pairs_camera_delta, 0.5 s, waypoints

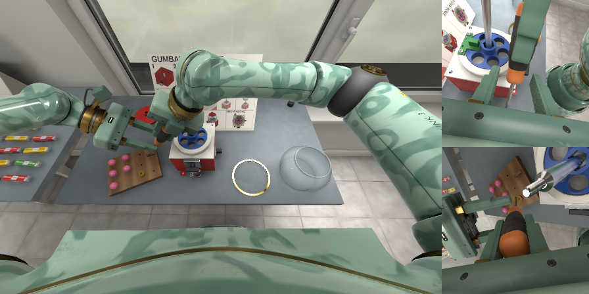R -154 -35 398, -60 40 70, 80 30 51, 29. L -189 -21 419, 80 31 52, -1 86 -51, 46. Base. Head 0 60. Camera 556, 0 -50 -86

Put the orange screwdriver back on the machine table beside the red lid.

R: position x=+0 y=+0 z=+0 rotation rx=+0.0 ry=-0.1 rz=+0.0 grip=-10 | L: position x=+10 y=+4 z=+7 rotation rx=+0.1 ry=-0.1 rz=-0.1 | base forward=+0 left=+0 turn_left=+0.0
